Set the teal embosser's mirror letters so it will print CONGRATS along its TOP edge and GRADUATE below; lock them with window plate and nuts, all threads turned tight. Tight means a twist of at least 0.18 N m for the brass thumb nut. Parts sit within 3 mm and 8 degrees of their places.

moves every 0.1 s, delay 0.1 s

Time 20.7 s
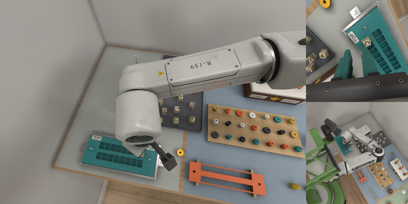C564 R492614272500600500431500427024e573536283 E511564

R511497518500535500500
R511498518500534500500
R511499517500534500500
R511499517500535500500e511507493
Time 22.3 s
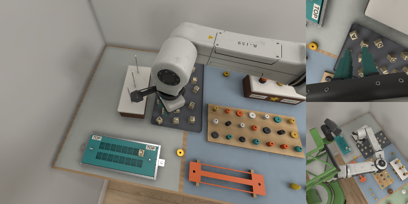C564 R509613298500600500469500595024e587547273 E511564

R508500513500534500500
R508499514500535500500
R508499513500535500500
R509500513500534500500e501509496
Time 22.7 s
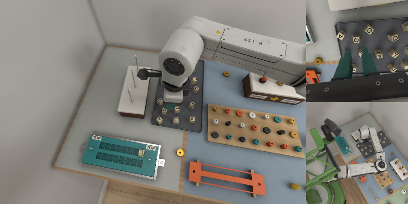C564 R512613304500600499513501599024e588548272 E511564

R508500513500534500500
R508500513500535499500
R508499513501535499500
R508500513501534500500
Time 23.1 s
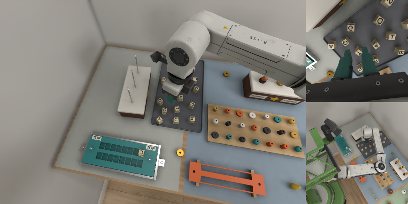C564 R516613310500600499566500576024e588552271 E511564

R509500513500534500500
R509500514500534500500
R508500514500534500500e498508498
R508499513500535500500e497509498
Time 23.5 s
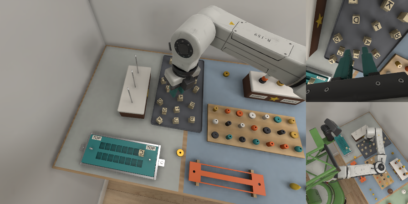C564 R520613316500600500594500534024e588554270 E511564

R508500513500535500500
R508499514501534499500
R508500514500534499500
R509500514500535500500
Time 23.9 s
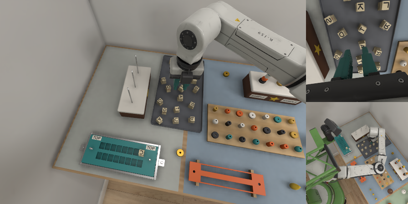C564 R523613322500600500599500483024e587556270 E511564

R509500514500535500500
R509499514500534500500
R509499514500534500500
R509500515501535499500
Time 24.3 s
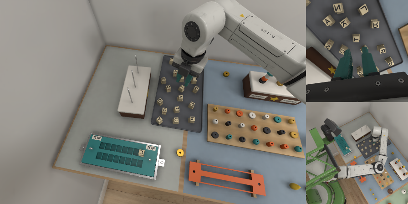C564 R527613328499600499578500437024e586557270 E511564

R509500515501535499500
R509500515500534500500e494505501
R510500516500534500500
R511500516500534500500
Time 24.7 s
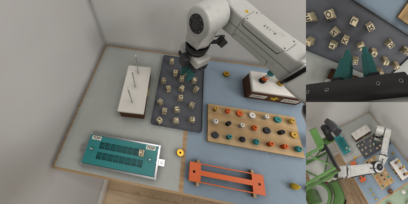C564 R531614334500600500536500407024e583559271 E511564

R511500517500534500500
R511501518500535500500
R511502518501535499500
R512503519501534499500
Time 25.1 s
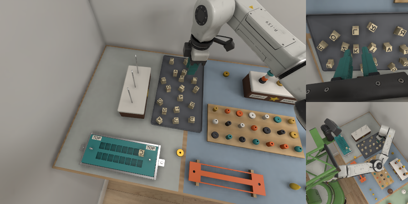C564 R536614342500600499485499401024e580558273 E511564

R512505520500534500500
R512508520500534500500
R511513518501533500500
R510517515501530500500
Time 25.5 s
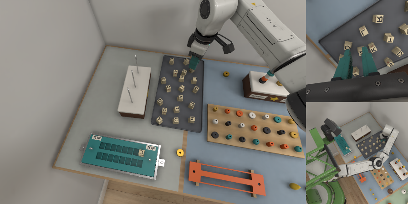C564 R541617350500600500439500421024e575557276 E511564

R506517509500521500500
R502514503500512499500
R500508500
R500502500500501500500
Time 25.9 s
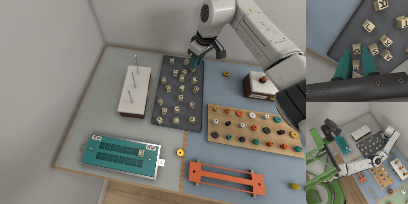C564 R543624353500600500420500440024e572559276 E511564

hold
R500499500
hold
hold
R500507499501501500500
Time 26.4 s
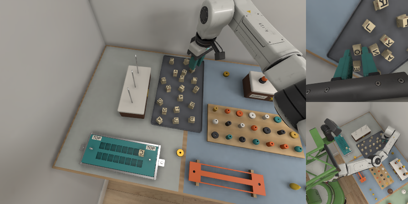C564 R543624354500600500420500440024e572559276 E511564

R500513499
R500515500
R500511500
hold
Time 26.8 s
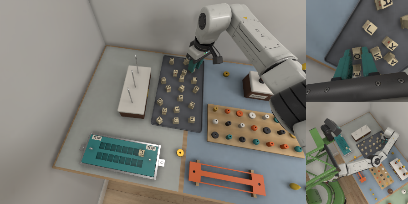C564 R543629353500600500419500441024e571561276 E511564

hold
R500500500
R500500500500500500484
hold
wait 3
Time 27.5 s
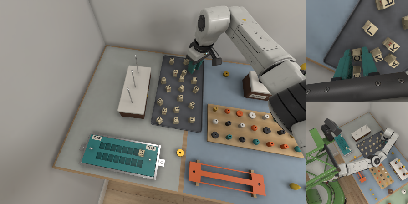C564 R543630353500600500419500441023e571561276 E511564

hold
hold
hold
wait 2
R500489500
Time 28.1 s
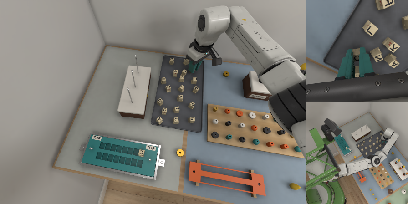C564 R543630353500600500419500441015e571561276 E511564

R499477499500499500500
R497465495500491500500
R493461489499482500500
R486467479499474500500
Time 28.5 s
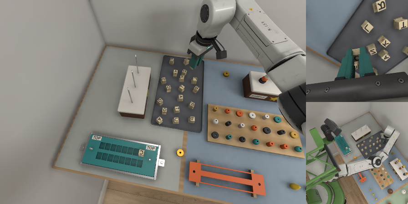C564 R541617351500600500428500431015e576557275 E511564

R480478471500469500500e514506491
R478488468500467500500e512509490
R478494470499467500500
R479498471499466500500
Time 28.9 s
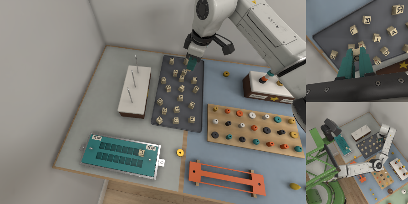C564 R533610339500600501467501406015e581559272 E511564

R480499472499466500500
R482500473499467500500
R482500474499467500500
R482500475500467500500
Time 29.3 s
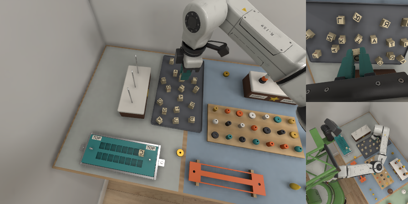C564 R525610327500600500516500401015e583560270 E511564

R483499476500467500500
R484499476499467500500
R484500476499467500500
R484500477500467501500
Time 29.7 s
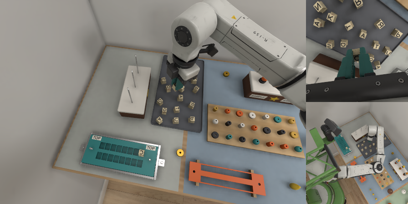C564 R518610317501600500561500421015e585559270 E511564

R484499477500467501500
R484499477500467500500e498499502
R483500477500467500500e496499503
R483500477499467500500e497498503
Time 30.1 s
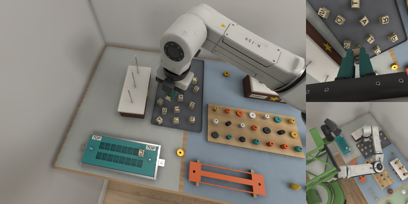C564 R511610307500600501591500459015e584559270 E511564

R484500477499467500500
R484499477500467500500
R483499476500467500500
R483499476500467500500
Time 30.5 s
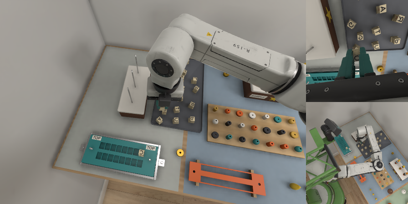C564 R504610297500600500600500508015e582556273 E511564

R483500476500467500500
R482500475500467500500
R482500474500467500500
R481500473499467500500e486499507
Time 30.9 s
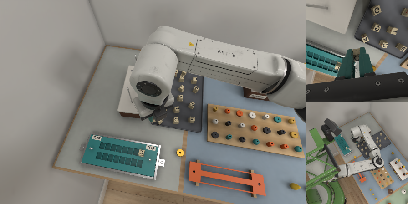C564 R496610287500600501584499554015e578554276 E511564

R480500472499467500500
R478501469500467500500
R478503468500467500500
R478508467500469500500
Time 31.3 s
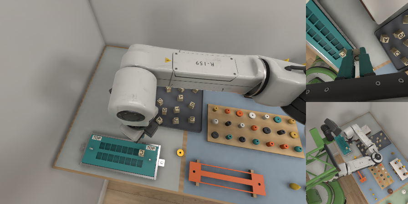C564 R487611274500600501548499588015e569553280 E511564

R480515469499472500500
R487522478499480501500
R495526489500488501500
R499523497
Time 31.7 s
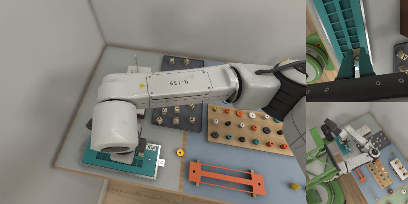C564 R481620265500600500519500598015e562556281 E511564

R500517499500499500500
R501508500
R501502500
hold
